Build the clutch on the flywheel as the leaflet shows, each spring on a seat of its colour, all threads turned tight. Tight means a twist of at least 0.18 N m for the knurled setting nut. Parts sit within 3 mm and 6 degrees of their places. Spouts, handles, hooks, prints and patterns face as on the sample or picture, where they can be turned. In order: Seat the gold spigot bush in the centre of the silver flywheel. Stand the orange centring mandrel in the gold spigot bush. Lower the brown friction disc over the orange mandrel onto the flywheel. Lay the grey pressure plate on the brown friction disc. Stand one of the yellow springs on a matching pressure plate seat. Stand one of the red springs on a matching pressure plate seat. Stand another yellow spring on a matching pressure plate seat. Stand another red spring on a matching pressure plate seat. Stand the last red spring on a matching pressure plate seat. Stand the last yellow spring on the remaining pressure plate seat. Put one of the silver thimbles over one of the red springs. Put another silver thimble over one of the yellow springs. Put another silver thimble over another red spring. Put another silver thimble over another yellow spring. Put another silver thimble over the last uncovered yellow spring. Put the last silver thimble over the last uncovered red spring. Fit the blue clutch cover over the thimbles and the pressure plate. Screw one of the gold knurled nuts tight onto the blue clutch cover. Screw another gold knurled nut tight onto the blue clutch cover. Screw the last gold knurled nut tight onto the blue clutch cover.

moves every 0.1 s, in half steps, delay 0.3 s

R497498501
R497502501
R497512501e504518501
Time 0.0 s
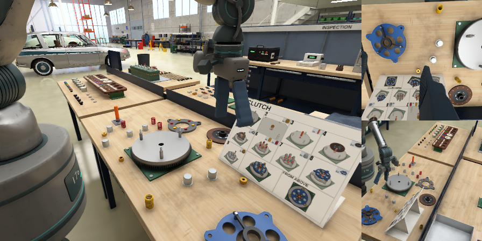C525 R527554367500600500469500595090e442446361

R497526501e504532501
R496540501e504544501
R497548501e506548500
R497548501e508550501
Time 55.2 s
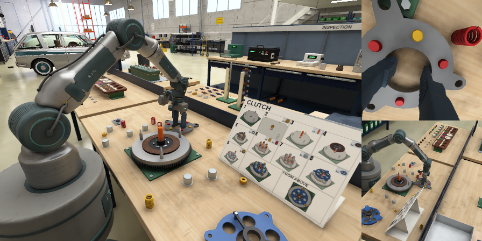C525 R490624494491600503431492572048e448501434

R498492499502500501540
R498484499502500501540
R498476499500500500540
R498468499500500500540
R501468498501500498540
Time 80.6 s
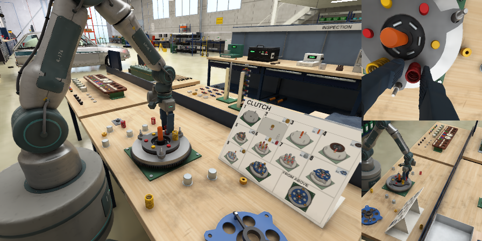C525 R480603445499600500451499587035e431470400

R496430428500524500505
R495458405500532500500
R493480394500536500500
R493500389499538502500
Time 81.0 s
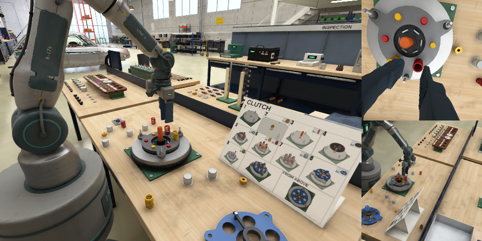C525 R480588441500600501455499589035e423465392

R493510389497538501500
R494520392498538499500
R494526392498538499500
R492530391498538499500
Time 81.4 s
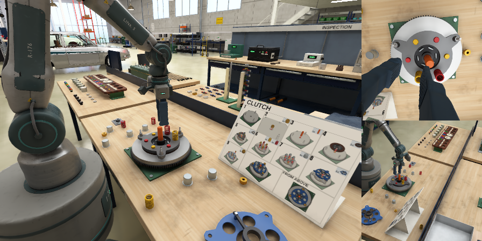C525 R479583420500600502478498598040e414461380

R493534394498536499500
R492538395496536499500
R492542397496534501500
R493546400497534501500
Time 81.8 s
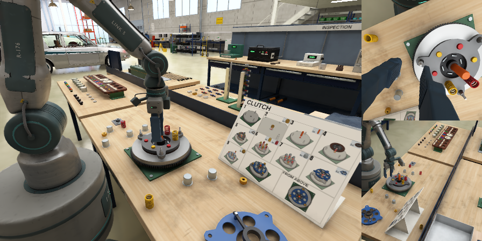C525 R478588398500600502505498600040e411460374

R493550400498534499500
R494552404496534499500
R492552414496530499500
R495546441498520499500
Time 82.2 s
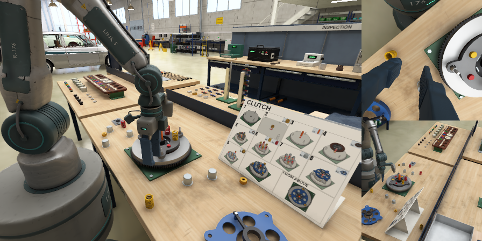C525 R476597377500600502530498595040e414461371

R496534464498512499500
R497518484
hold
hold
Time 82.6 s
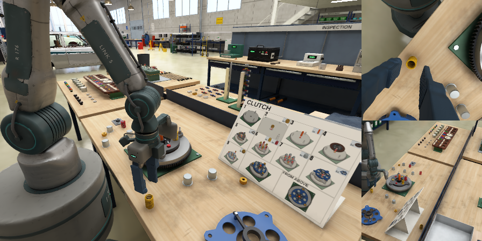C525 R476607361500600501549499587040e424463366

hold
hold
hold
R499500502
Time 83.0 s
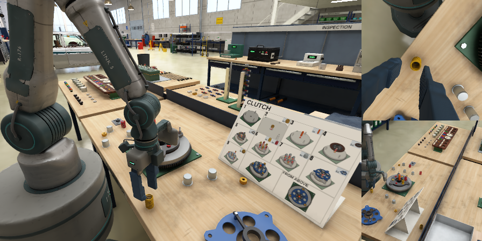C525 R475609358501600501551499586040e427464365

hold
R497498501
hold
R497498501
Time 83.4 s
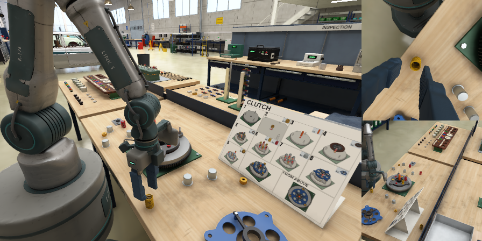C525 R476610359501600500551499586040e427464365

R497500501
R497510501
R498520499
R498538499
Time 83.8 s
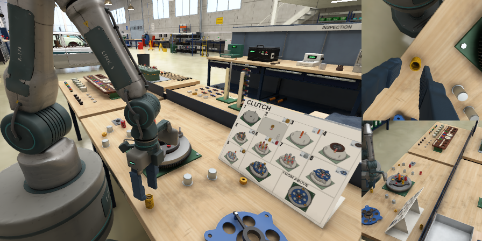C525 R475610359501600500551499586040e427464365

R498548499
R498544499
R498530499500500500500
R496516499
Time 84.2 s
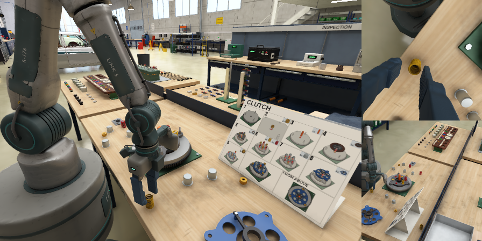C525 R475616359500600500551499586040e432466364

hold
hold
hold
R498498499500500500460
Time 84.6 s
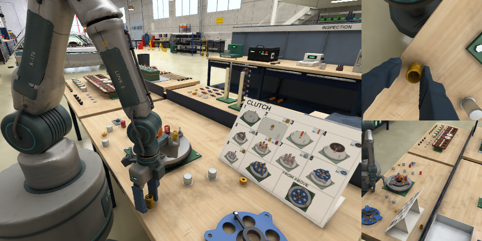C525 R475622358500600500551500586040e440469363

hold
hold
R497498501
hold
hold
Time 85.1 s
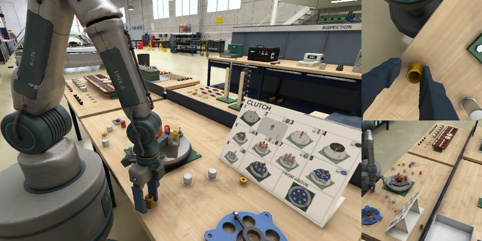C525 R475622358500600500551500586037e440469363

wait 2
R499484504
R496468511
R494450534
R493440557
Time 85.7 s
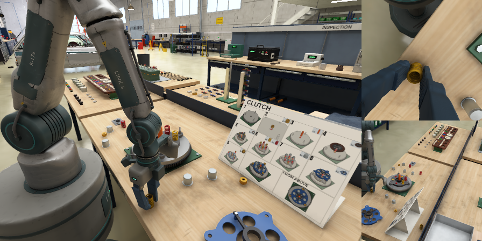C525 R475622358500600500551500586025e440469363

R494436576
R493438587
R493444593
R492448595
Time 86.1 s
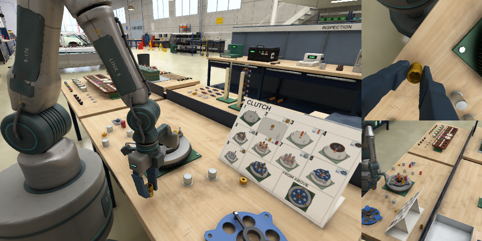C525 R475613364500600500551500586025e430465367

R493454597
R493458597
R492466601
R492476601
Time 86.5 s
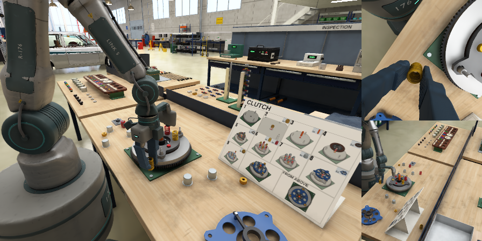C525 R474603380500600499551500586025e417461373

R491500597
R493522585
R496534554
R498532523
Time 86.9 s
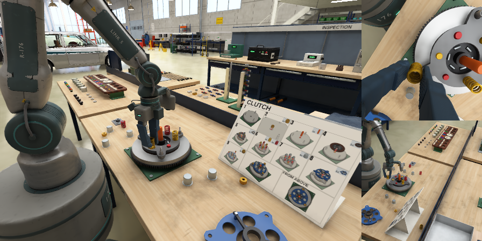C525 R472595403500600499551500586025e413461377

R497520503
R498506499
hold
hold
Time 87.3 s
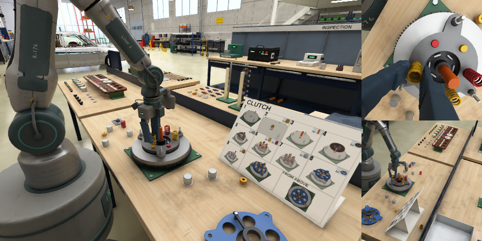C525 R471600415500600500551500586025e420463384

hold
hold
R499498497
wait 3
R499500497
R499502497499500502500
